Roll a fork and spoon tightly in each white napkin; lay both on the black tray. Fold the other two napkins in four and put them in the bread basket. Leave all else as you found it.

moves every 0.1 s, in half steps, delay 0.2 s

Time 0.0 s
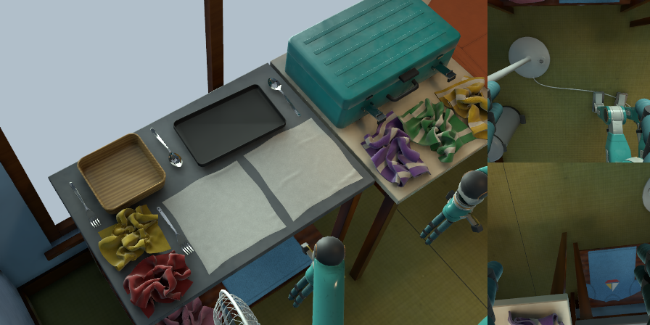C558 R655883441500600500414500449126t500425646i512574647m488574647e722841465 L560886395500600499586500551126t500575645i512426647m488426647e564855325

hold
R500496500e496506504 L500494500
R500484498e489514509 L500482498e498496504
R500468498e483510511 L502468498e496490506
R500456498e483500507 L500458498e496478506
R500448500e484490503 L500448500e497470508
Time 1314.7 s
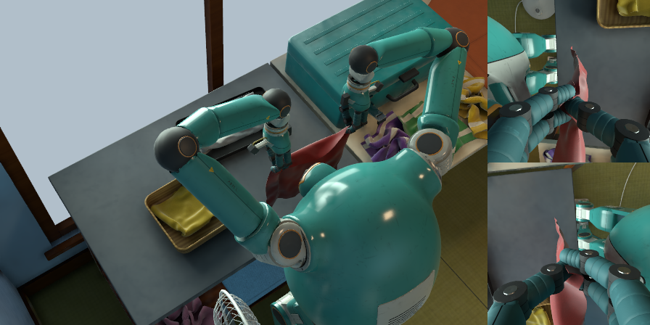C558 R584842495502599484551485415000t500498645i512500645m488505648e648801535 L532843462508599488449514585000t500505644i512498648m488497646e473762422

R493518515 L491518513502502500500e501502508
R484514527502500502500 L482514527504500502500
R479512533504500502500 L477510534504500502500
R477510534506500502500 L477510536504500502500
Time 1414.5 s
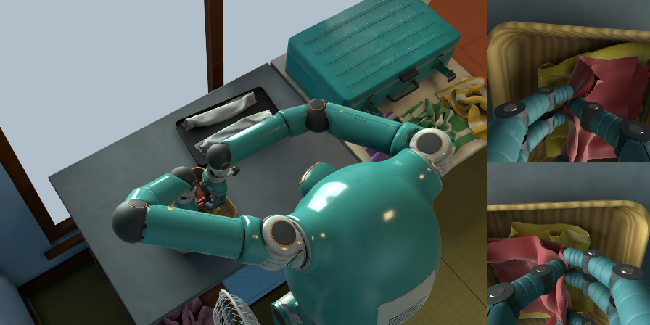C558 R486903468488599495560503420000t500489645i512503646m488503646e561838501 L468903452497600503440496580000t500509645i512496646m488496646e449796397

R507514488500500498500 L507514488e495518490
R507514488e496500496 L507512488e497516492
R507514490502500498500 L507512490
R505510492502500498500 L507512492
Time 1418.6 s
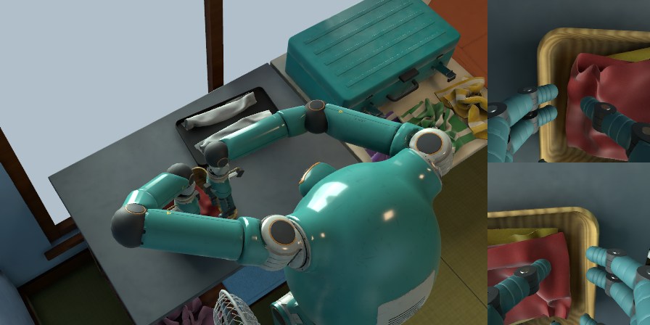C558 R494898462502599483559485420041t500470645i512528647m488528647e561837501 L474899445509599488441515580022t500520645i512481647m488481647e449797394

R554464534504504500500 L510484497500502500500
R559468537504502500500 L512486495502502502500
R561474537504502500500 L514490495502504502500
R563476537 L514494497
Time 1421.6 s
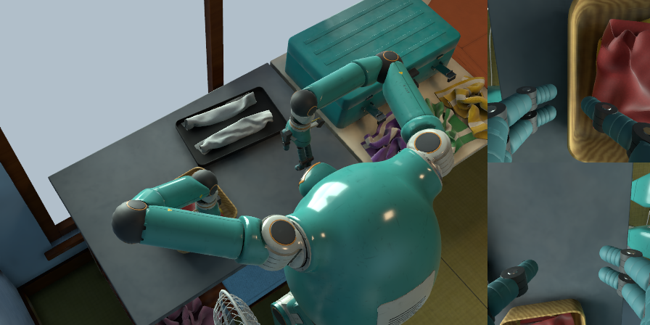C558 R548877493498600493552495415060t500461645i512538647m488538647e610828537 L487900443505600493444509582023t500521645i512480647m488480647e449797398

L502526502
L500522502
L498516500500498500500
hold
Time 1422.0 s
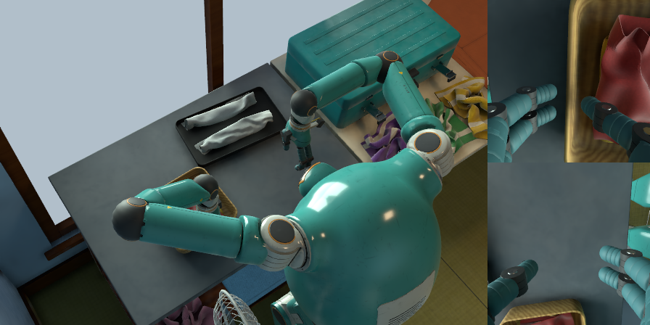C558 R548877493498600493552495415060t500461645i512538647m488538647e610828537 L488906443505600493442509581023t500521645i512480647m488480647e448801401

hold
L502500500
hold
Lt500496500i500505500m500504500
Lt500495500i500506500m500505500
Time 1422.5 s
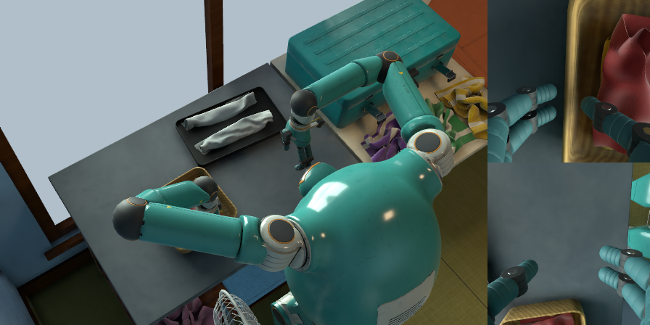C558 R548877493498600493552495415060t500461645i512538647m488538647e610828537 L488908443505600493441509581023t500521645i512480647m488480647e448802402

Lt500495500m500505500
Lt500495500i500506500m500505500
Lt500495500i500506500m500505500
Lt500495500i500506500m500505500
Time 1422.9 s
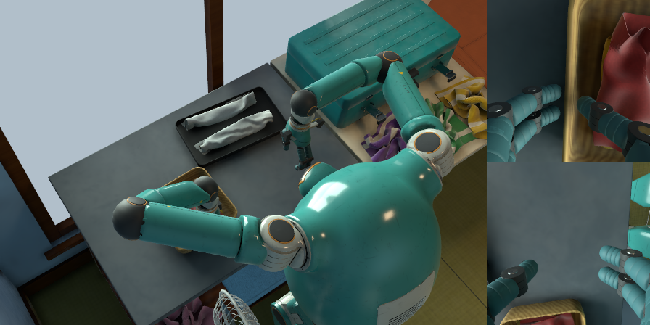C558 R548877493498600493552495415060t500461645i512538647m488538647e610828537 L488908443505600493441509581014t500516645i512486647m488485647e448802402

Lt500495500i500506500m500505500
Lt500495500i500506500m500505500
Lt500495500i500501499m500505500
Lt500499499i500503498m500501499
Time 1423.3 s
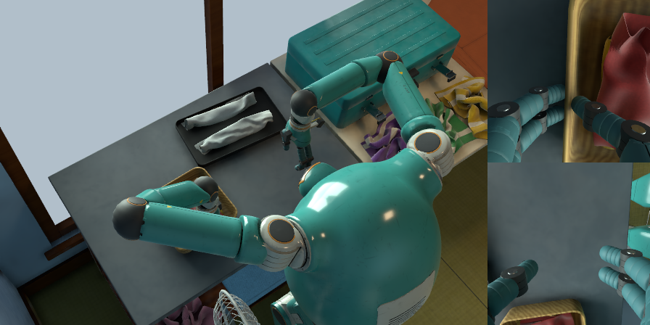C558 R548877493498600493552495415060t500461645i512538647m488538647e610828537 L488908443505600493441509581003t500511646i512491648m488490647e448802402

Lt500494497i500508497m500505498
Lt500489494i500512495m500509495
Lt500485493i500515494m500512495
Lt500485493m500511495
L500500500i500513494
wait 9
L490500499
L478500498
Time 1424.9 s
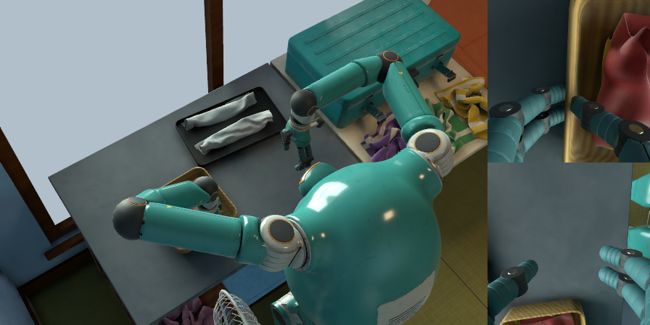C558 R548877493498600493552495415060t500461645i512538647m488538647e610828537 L488908443505600493441509580000t500509645i512492647m488492646e448802402

L468498500
L464498501e501490484
L463498505
L463500507500500502500
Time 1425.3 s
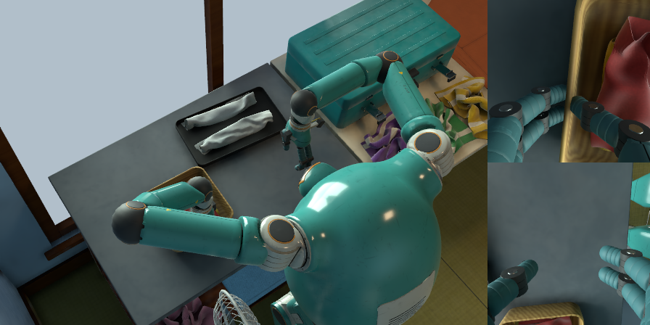C558 R548877493498600493552495415060t500461645i512538647m488538647e610828537 L483908443505600493441509581000t500509645i512493647m488491647e448802399

L463500509
L463498511
L465498513
L465500515
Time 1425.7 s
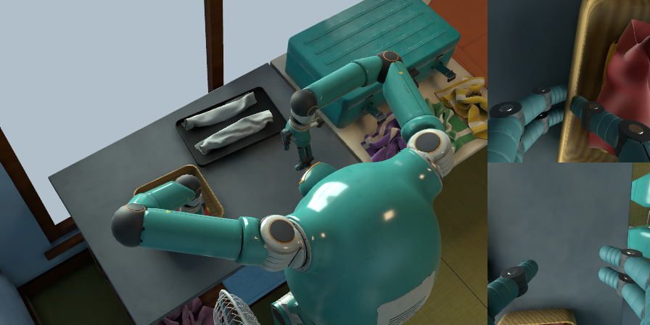C558 R548877493498600493552495415060t500461645i512538647m488538647e610828537 L475908444505600493441509581000t500509645i512493647m488491647e448801397

L465500515
L465498517
L467498517m500513494
L466500519502500500500
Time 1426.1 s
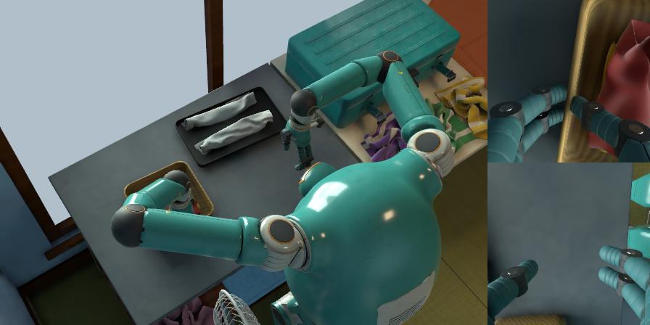C558 R548877493498600493552495415060t500461645i512538647m488538647e610828537 L467908448505600493441509581000t500509645i512493647m488491647e448801397

L466500519
L466500519
L466498519500500502500e501498516
L466498519e501498516
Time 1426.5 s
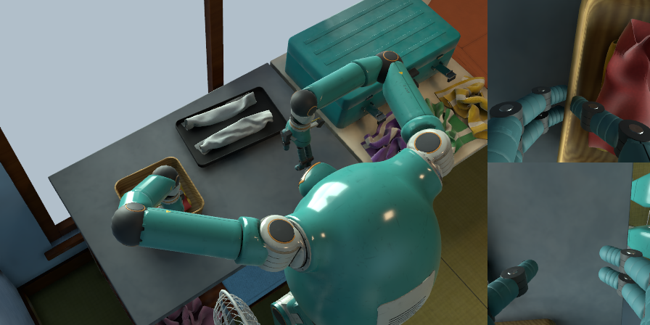C558 R548877493498600493552495415060t500461645i512538647m488538647e610828537 L460908452505600494442508581000t500509645i512493647m488491647e448801398

L466498519e501502514
L466498521
L468500522
L468502520
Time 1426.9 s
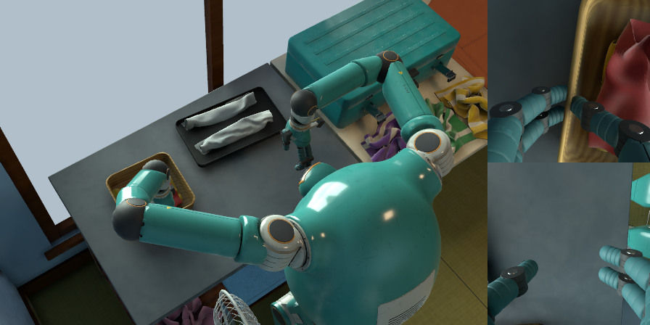C558 R548877493498600493552495415060t500461645i512538647m488538647e610828537 L453908456504600494442508581000t500509645i512493647m488491647e448802401

L468498522
L468498524
L470500524500500500500
L472500524
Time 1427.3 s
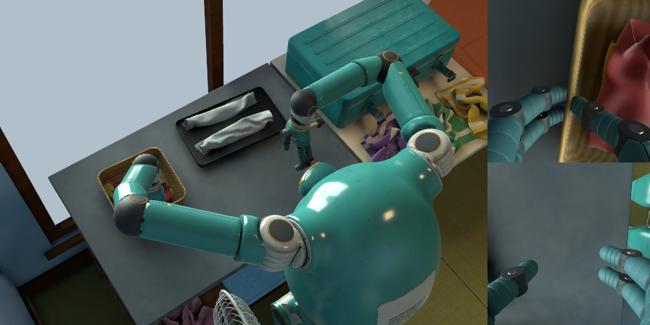C558 R548877493498600493552495415060t500461645i512538647m488538647e610828537 L446908461504600494442508581000t500509645i512493647m488491647e448803405

L470498524
L472498524500502500500
L472500526i500511495
L472500526
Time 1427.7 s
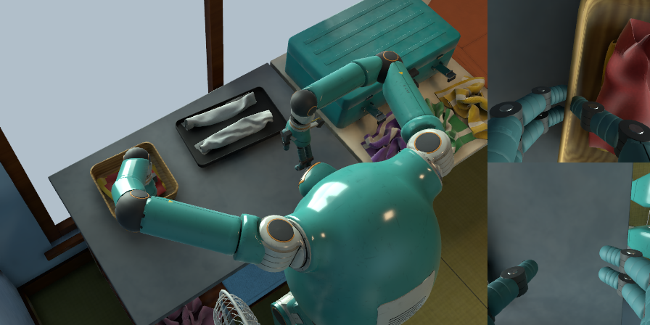C558 R548877493498600493552495415060t500461645i512538647m488538647e610828537 L439908466505600494442508581000t500509645i512493647m488491646e448806409

L472500526
L474498526
L478500520
L485500517
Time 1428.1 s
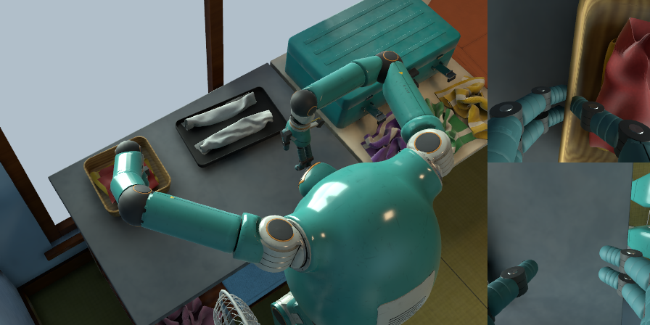C558 R548877493498600493552495415060t500461645i512538647m488538647e610828537 L434908471505600494442508581000t500509645i512493647m488491646e449809414

hold
hold
hold
Lt500493497i500506498m500506498
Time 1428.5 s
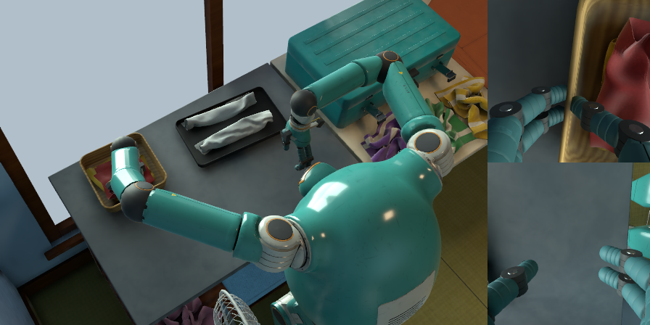C558 R548877493498600493552495415060t500461645i512538647m488538647e610828537 L431908474505600494442508581000t500509645i512493647m488491646e449811417

Lt500499500i500501500m500500501
Lt500502500i500498500m500498500
Lt500503500i500497500m500497500
Lt500504499i500496499m500497499
Lt500508499i500491499m500493499
Lt500510500i500489500m500491500
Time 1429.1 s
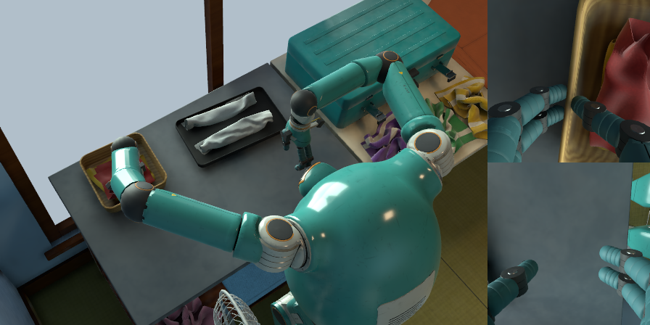C558 R548877493498600493552495415060t500461645i512538647m488538647e610828537 L431908474505600494442508581004t500511646i512491647m488489647e449811417

Li500491500m500492500
hold
hold
hold
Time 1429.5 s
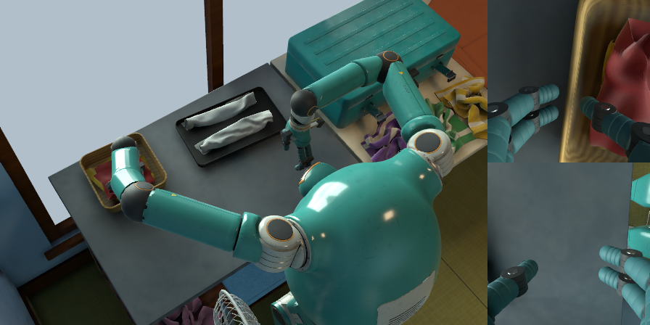C558 R548877493498600493552495415060t500461645i512538647m488538647e610828537 L431908474505600494442508581022t500520645i512481647m488481647e449811417

hold
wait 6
L498486500t500508500i500492500m500492500
L498472500t500517500i500483500m500483500
L498458502502502502500t500521500i500479500m500479500
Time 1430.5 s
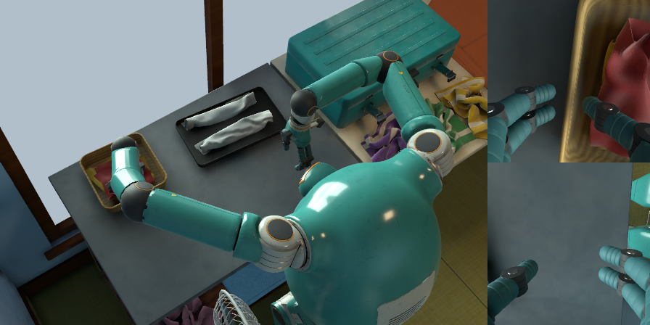C558 R548877493498600493552495415060t500461645i512538647m488538647e610828537 L431908474505600494442508581026t500522645i512479647m488479647e449811417

L498452500504502502500
L492446499506500504500e500464478
L488448499508500507500e500464474
L488448499512500507500e498470468
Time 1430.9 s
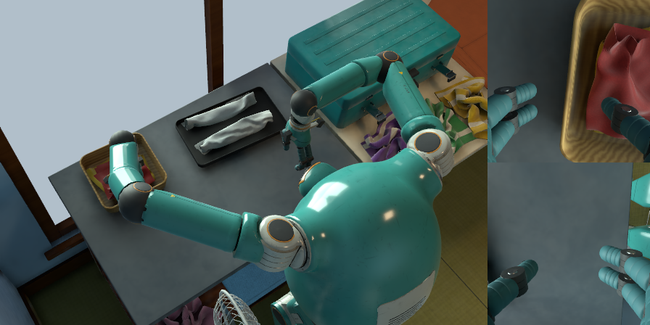C558 R548877493498600493552495415060t500461645i512538647m488538647e610828537 L430899474503600496443505582066t500542646i512459647m488459647e449806414

L486450497512500507500e501470464
L486446495513500509500
L490452493513500509500
L492460493512500507500
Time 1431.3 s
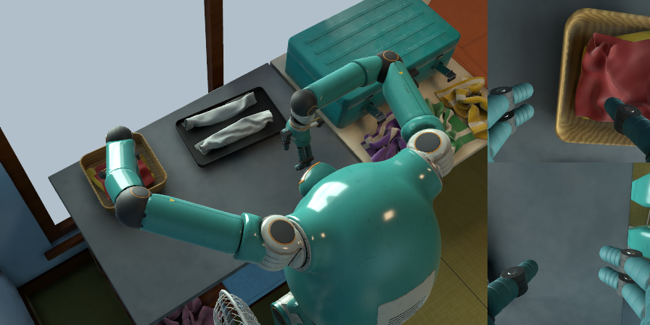C558 R548877493498600493552495415060t500461645i512538647m488538647e610828537 L427887474497600504443495582069t500544645i512458647m488458647e449799408

L494470496508500507500
L498484498
L500496500502500500500
hold
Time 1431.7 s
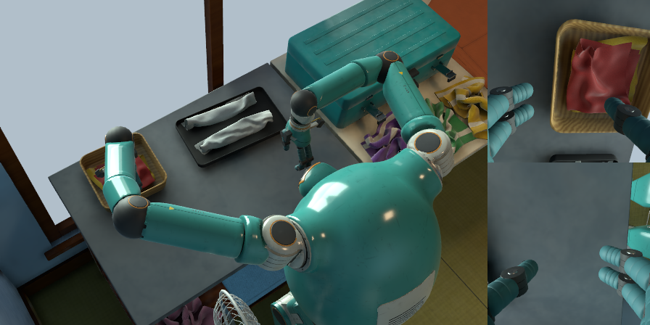C558 R548877493498600493552495415060t500461645i512538647m488538647e610828537 L425879473492599511444486581069t500544645i512458647m488458647e449795400

hold
hold
L517496487498500500500t500508500i500491500m500491500
L536492473496502498500t500515500i500484500m500484500
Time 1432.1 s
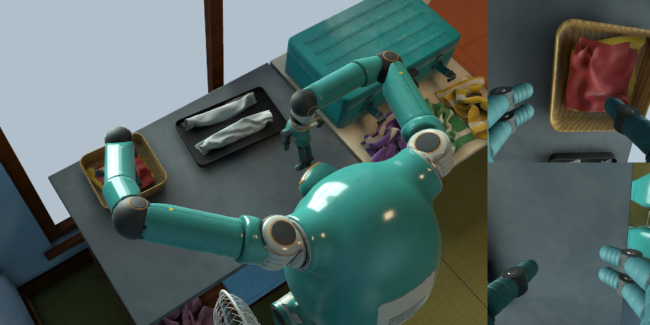C558 R548877493498600493552495415060t500461645i512538647m488538647e610828537 L425879473492599512443486581069t500544645i512458647m488458647e449795399

L555486460494504496500
L566484451492504495500
L570484447490504495500
L572484447490504493500m500499500
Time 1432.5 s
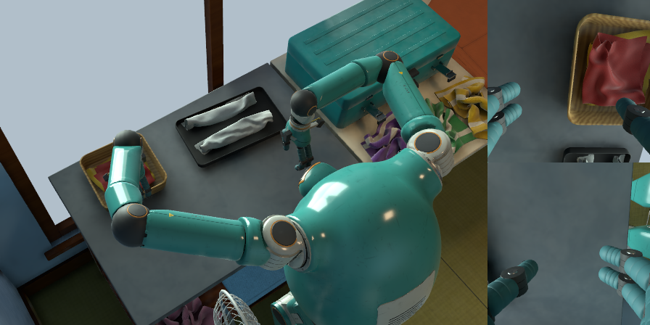C558 R548877493498600493552495415060t500461645i512538647m488538647e610828537 L434877467494599509445489583096t500557646i512444647m488444647e450793394

L572484449490504493500
L568484451492504495500
L555488458494502496500
L540492471494502496500
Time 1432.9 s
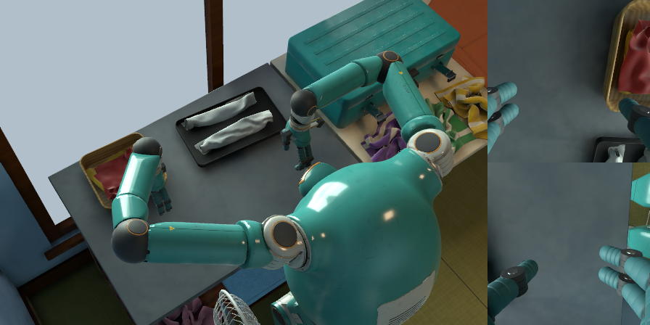C558 R548877493498600493552495415060t500461645i512538647m488538647e610828537 L450874455497600503447496585099t500558646i512442647m488442647e451791384

L521496486
hold
hold
L500500500
